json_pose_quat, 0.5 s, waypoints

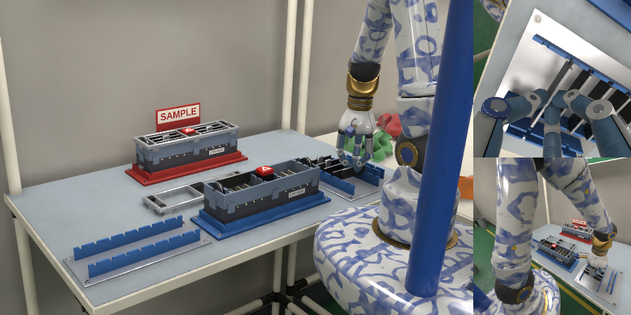R 355 -162 60, 1 0 -100, 100 -1 1, 3, tips 0 -12 147, 7 4 147, -6 4 147. Base. Camera -449 839 563, 73 -57 -37, -61 -79 2
{"arm": {"position": [0.355, -0.162, 0.060], "rotation": [0.003, 0.711, 0.703, 0.002], "gripper": 0.003, "thumb": [0.000, -0.012, 0.147], "index": [0.007, 0.004, 0.147], "middle": [-0.006, 0.004, 0.147]}, "base": [0.000, 0.000, 0.000]}

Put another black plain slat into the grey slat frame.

{"arm": {"position": [0.358, -0.147, 0.140], "rotation": [0.024, 0.711, 0.703, 0.024], "gripper": 0.000, "thumb": [0.000, -0.010, 0.146], "index": [0.004, 0.002, 0.145], "middle": [-0.003, 0.002, 0.145]}}
